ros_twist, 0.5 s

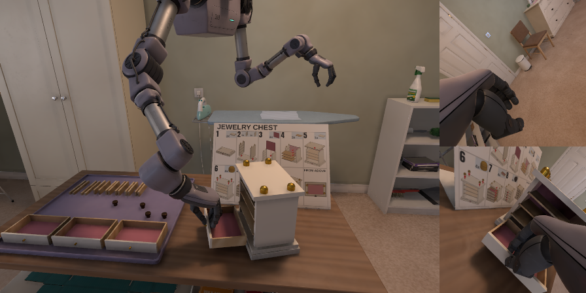R 286 -498 885, 5 6 -100, 62 78 8, 0, tips 15 41 123, 21 57 126, 5 54 125, -11 51 122, -29 51 110. L 447 299 1191, 11 6 -99, -99 8 -10, 25, tips 15 -27 124, 22 -67 125, 5 -66 125, -13 -67 122, -32 -68 110. Base. Camera 620 -991 1329, -47 81 -35, 87 50 -2

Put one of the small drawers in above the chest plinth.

right_twist: {linear: {x: 0.017, y: 0.016, z: -0.010}, angular: {x: 0.06, y: -0.07, z: 0.02}}
right_gripper: {position: 0.000}
right_thumb: {thumb_x: 0.000, thumb_y: 0.000, thumb_z: 0.000}
right_index: {index_x: 0.000, index_y: -0.002, index_z: -0.002}
right_middle: {middle_x: 0.000, middle_y: 0.000, middle_z: 0.000}
right_ring: {ring_x: 0.000, ring_y: 0.000, ring_z: 0.000}
right_little: {little_x: 0.000, little_y: 0.000, little_z: 0.000}
left_twist: {linear: {x: 0.000, y: 0.000, z: 0.000}, angular: {x: 0.00, y: 0.00, z: 0.00}}
left_gripper: {position: 0.025}
left_thumb: {thumb_x: 0.000, thumb_y: 0.000, thumb_z: 0.000}
left_index: {index_x: 0.000, index_y: 0.000, index_z: 0.000}
left_middle: {middle_x: 0.000, middle_y: 0.000, middle_z: 0.000}
left_ring: {ring_x: 0.000, ring_y: 0.000, ring_z: 0.000}
left_little: {little_x: 0.000, little_y: 0.000, little_z: 0.000}
cmd_vel: {linear: {x: 0.000, y: 0.000}, angular: {z: 0.000}}
